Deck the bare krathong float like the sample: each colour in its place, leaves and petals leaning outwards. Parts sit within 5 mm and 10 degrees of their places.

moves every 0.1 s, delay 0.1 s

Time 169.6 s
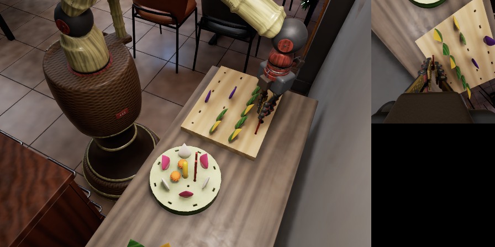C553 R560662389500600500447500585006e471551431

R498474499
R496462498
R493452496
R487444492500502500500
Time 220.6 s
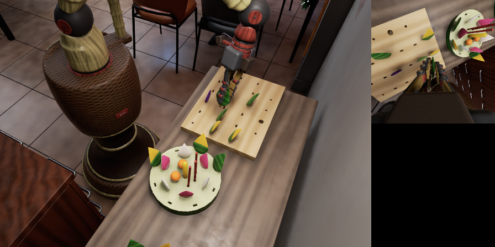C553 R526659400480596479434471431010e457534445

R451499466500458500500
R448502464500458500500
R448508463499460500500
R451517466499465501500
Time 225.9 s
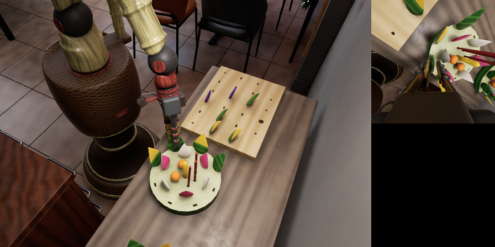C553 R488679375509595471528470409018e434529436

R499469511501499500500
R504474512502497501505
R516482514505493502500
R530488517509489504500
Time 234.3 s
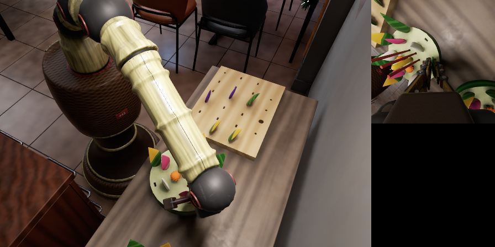C553 R504680321491596528528529409011e455573383

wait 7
R499499501
R498500501
R498502500499500500500
R498504500
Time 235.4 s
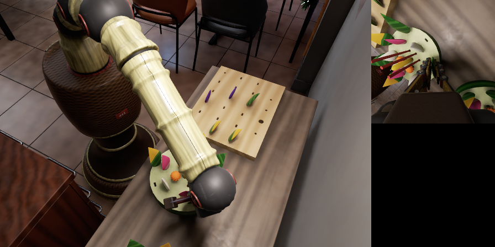C553 R504680321491596528528529409011e455573383

R499505500
R499505501
R499505501
R499504501
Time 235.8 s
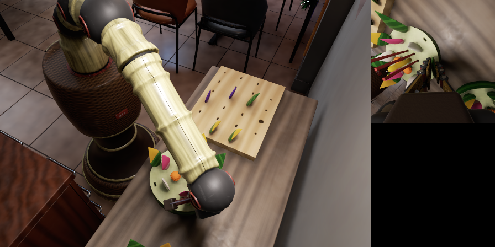C553 R504682321491596527528529408011e455574383

R499505501
R499504501
R499505501
R499503501
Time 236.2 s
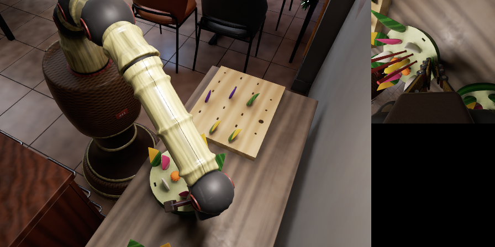C553 R504685321491596527528529408011e455575383

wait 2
R499498501
hold
R499499501500500500508
hold
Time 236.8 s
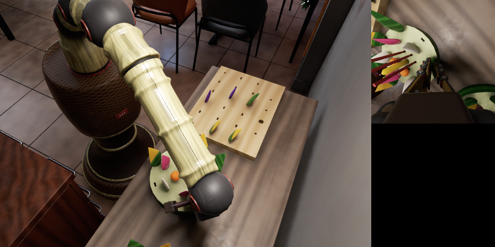C553 R504686321491596527528529408011e456576382

R499498501
hold
hold
hold
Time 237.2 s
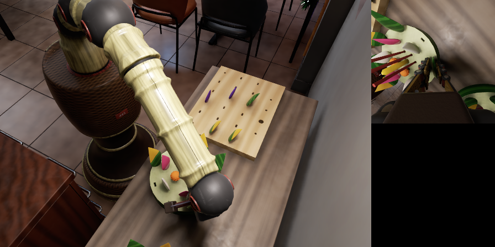C553 R504686321491596527528529408019e456576382

R499498501
R499494500
R500488498
R501479495
R501472494
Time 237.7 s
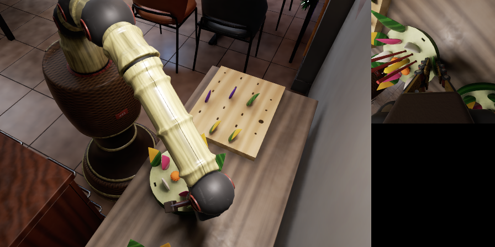C553 R504683320491596527528529408019e455575382

R502467492
R502465492
R503469495500499500500
R505474501500498500505
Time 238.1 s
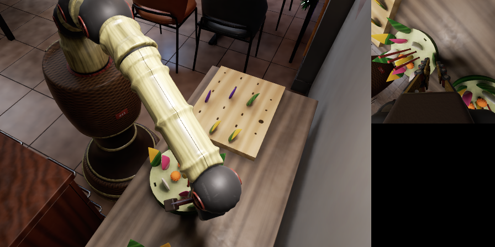C553 R505671317491596527528529408019e455574382

R511481515500497500500
R517488528500497500500
R524494543500494500500
R528497552500492500500
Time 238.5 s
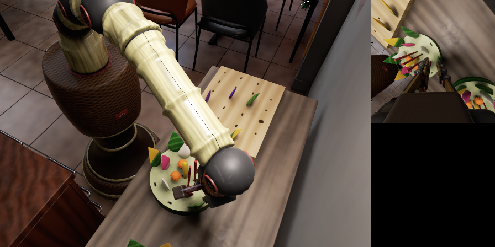C553 R511665323490596527531528409023e456570386

R531498557501489500500
R532498558501488501500
R532499557501487500500
R532498558501486500500
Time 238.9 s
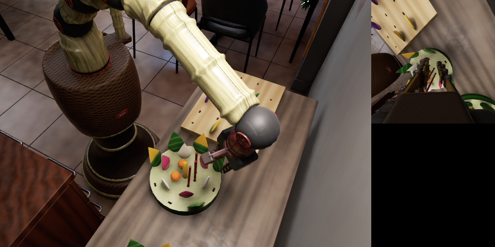C553 R524665346486596525545529415024e463562398

R530498558501485500500
R531498557501485500500
R531498557501485500500
R531499557501485500500
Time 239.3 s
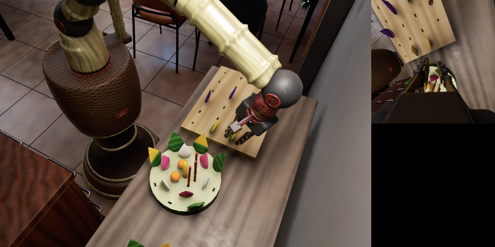C553 R537665369480596522561530427024e470558411

R531498558501486500500
R531498557501486499500
R531498557501487499500
R531498557501487500500
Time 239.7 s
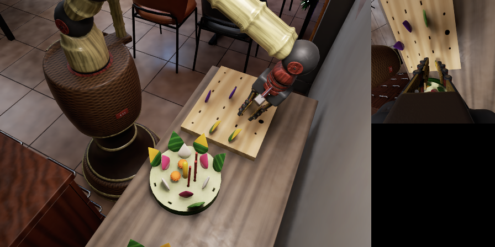C553 R550665392476595518575530441024e478558423

R530498556501489500500
R528499552501491500500
R522501544501494499500
R516503534501496499500
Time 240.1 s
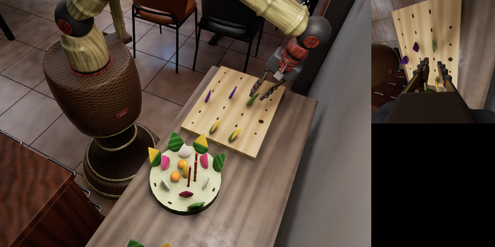C553 R562665413473595515582531452024e486561434

R508505522501498500500
R502507512500499500500
R498507505
R497504502
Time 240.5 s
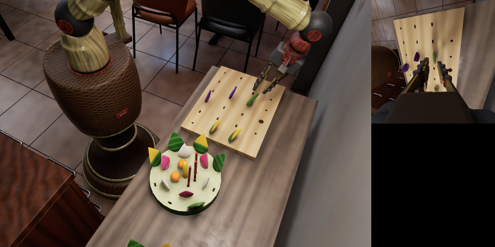C553 R566668422472595514584531455024e489564439

hold
hold
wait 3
R497498499
hold
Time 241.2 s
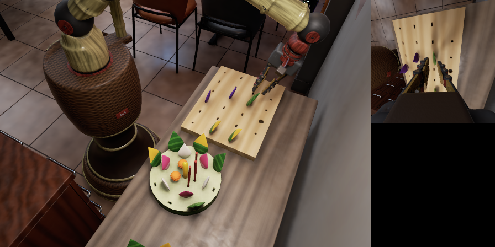C553 R566669422472595514584531455024e489564440

hold
hold
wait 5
R497503501
R496510501
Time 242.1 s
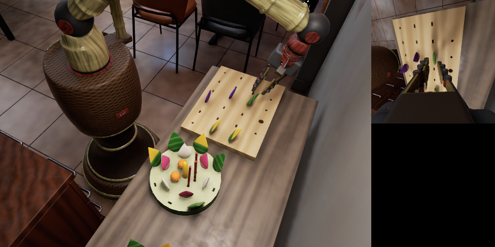C553 R565669422472595514584531455024e489564439

R493520503501499500500
R492526504
R490530504
R491528504
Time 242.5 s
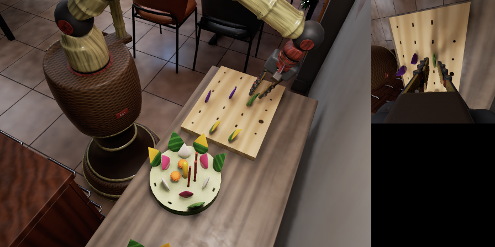C553 R563677423472595515584532456024e490566439

R491522504
R493515503
R495508502
R496505501500500500487
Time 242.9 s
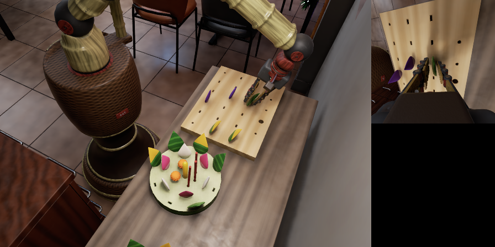C553 R561686424472595515584532456024e491568439

hold
hold
Re505502499
hold
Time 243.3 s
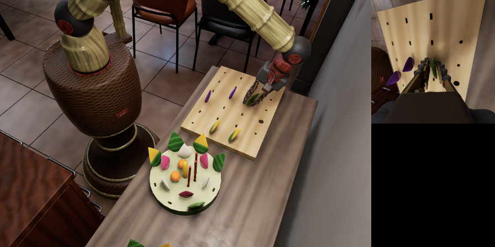C553 R560688424472595515584532456017e491569439

hold
hold
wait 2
R498494500
R498491500
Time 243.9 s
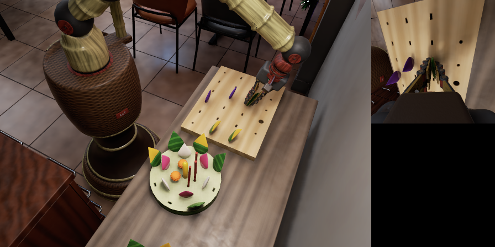C553 R560688424472595515584532456011e491568439

R499487500
R499485500
R501479499
R503472498
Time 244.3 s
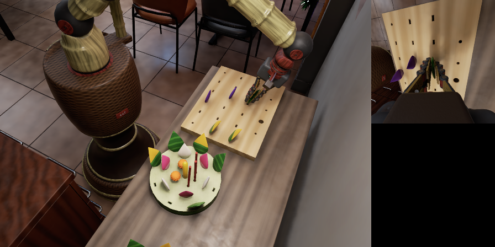C553 R560684424472595515584532456011e490566439

R507460495500501500500
R508452491500503500500
R501451484500506500500
R490457477500510500500
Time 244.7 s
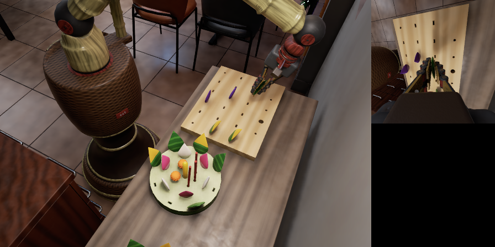C553 R564668421473595515583531454011e488562439

R474466468500516500500
R462475461500522500500
R452486458500529500500
R448494457500533500500
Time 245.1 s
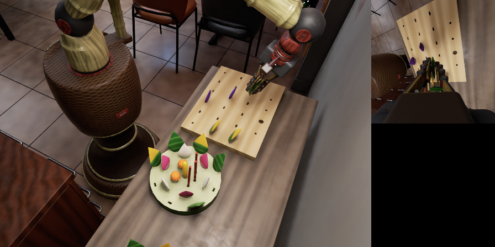C553 R553656408478595521569531435011e479553433

R447498458500536500500
R448498458500539500500
R448498458500540501500
R448498458500541501500
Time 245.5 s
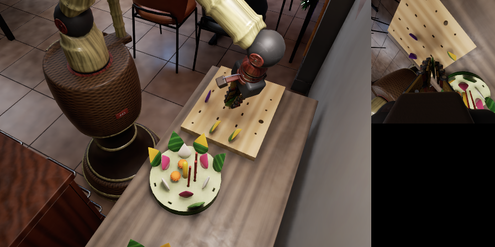C553 R533656391492595530528531409011e462542425

R449498459499541501500
R450498459499541501500
R449498459499541501500
R448499458499541501500
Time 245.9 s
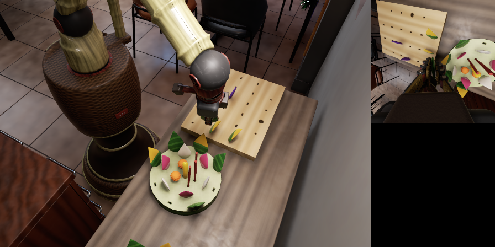C553 R512656374509595530474531409011e445535420

R448498457499540500500
R447499456500539501500
R446499456500536501500
R447500457499533501500
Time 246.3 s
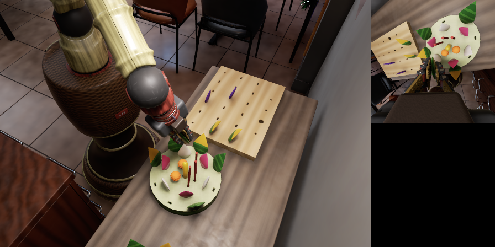C553 R492656357523595521429531437011e431531417

R451505460499527501500
R457513465499521501500
R469526475500515501500
R482536485499510501500
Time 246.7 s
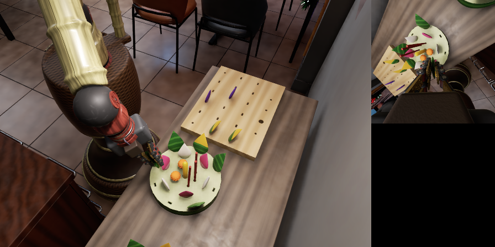C553 R473659341528595511411530466011e421531413

R492540494499505501500
R498537499499502501500
R500528502
R501519502
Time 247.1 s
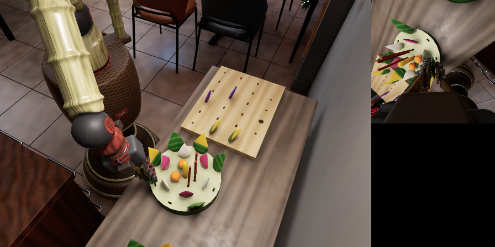C553 R470675338528596509409530473011e422536406

R500510502
R500506502
hold
hold
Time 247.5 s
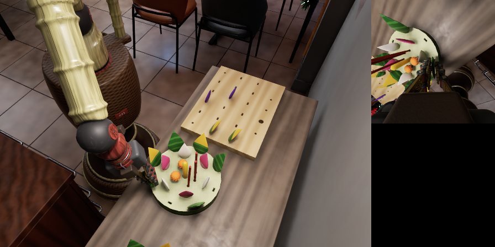C553 R470679339528596509409529472011e423539403

hold
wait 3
R501498502
hold
hold
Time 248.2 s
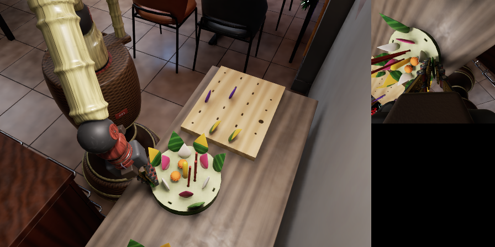C553 R470680339528596509409529472011e423539403

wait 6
R500499501
R500500501
R500502502
R500503502
R500504502
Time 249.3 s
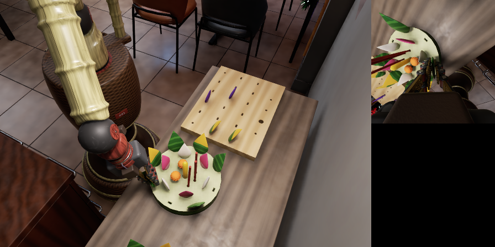C553 R470680339528596509409529472011e424539403

R500505501
R500505501
R499505501
R499504501
